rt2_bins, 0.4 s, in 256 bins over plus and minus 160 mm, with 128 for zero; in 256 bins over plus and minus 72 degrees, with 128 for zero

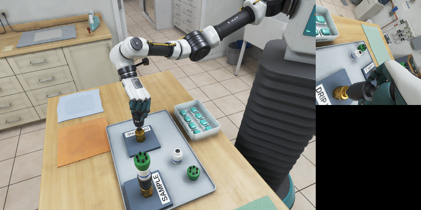R 543 -485 160, 28 -7 -96, 25 97 0, 24, tips 15 19 124, 15 70 125, 6 45 63, -10 42 56, -22 42 51. Base. Camera 970 -123 656, -65 -42 -64, -51 86 -5

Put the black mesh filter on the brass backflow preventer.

0 130 127 125 128 128 128 231 128 128 128 128 128 128 128 128 128 128 128 128 128 128 128 128 128 128
